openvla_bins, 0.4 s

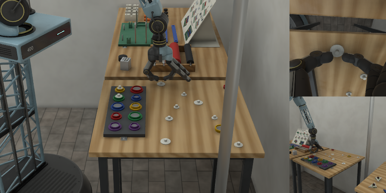R 78 -78 2002, 6 87 48, 100 -4 -4, 19, tips 0 -23 158, 30 125 157, 0 20 160, -30 125 157. Camera 934, 0 -87 -49

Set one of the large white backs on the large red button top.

128 133 131 128 128 128 32 128 128 128 128 128 128 128 128 128 128 128 128
